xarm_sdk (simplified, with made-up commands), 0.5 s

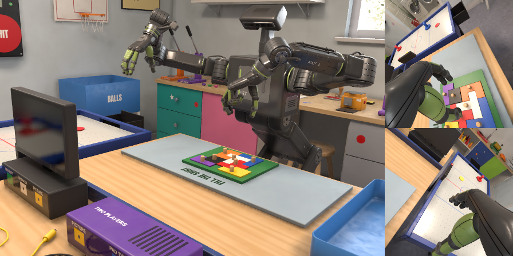R 515 -237 262, 0 0 -100, 100 0 0, 96, tips 15 -12 123, 21 106 124, 4 106 125, -13 107 122, -28 104 102. L 485 208 178, -1 0 -100, -25 97 0, 58, tips 14 -10 124, 24 -83 125, 6 -83 125, -10 -40 66, -21 -39 59. Base. Camera 1426 848 436, -72 -64 -27, -67 74 4
right.set_servo_cartesian([515.2, -236.7, 261.8, -179.9, 0.0, 90.0])
right.set_gripper_position(850)
right.move_thumb(15.0, -12.0, 123.1)
right.move_index(21.1, 105.6, 124.2)
right.move_middle(3.9, 106.3, 125.3)
right.move_ring(-12.5, 106.7, 121.6)
right.move_little(-28.1, 104.4, 102.2)
left.set_servo_cartesian([485.2, 208.2, 178.1, 179.9, -0.4, -165.8])
left.set_gripper_position(510)
left.move_thumb(14.5, -10.1, 124.2)
left.move_index(24.1, -82.7, 125.5)
left.move_middle(6.0, -82.8, 125.4)
left.move_ring(-9.8, -40.1, 65.9)
left.move_little(-21.1, -39.3, 59.2)
base.move(0.0, 0.0, 0.0)

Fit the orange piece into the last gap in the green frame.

finish()
